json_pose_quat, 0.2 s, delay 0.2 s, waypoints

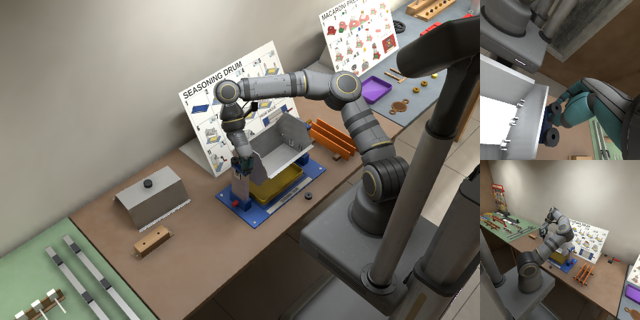R 377 200 189, 1 -1 -100, -91 41 -1, 11, tips 13 23 105, 13 57 105, 5 37 62. Base. Camera -241 804 1116, 50 -48 -72, -69 -72 -1
{"arm": {"position": [0.377, 0.200, 0.189], "rotation": [0.001, -0.544, 0.839, -0.006], "gripper": 0.011, "thumb": [0.013, 0.023, 0.105], "index": [0.013, 0.057, 0.105], "middle": [0.005, 0.037, 0.062]}, "base": [0.000, 0.000, 0.000]}

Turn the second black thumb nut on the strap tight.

{"arm": {"position": [0.377, 0.200, 0.190], "rotation": [0.003, -0.056, 0.998, -0.003], "gripper": 0.000, "thumb": [0.013, 0.029, 0.103], "index": [0.014, 0.051, 0.104], "middle": [0.005, 0.037, 0.061]}, "base": [0.000, 0.001, 0.000]}
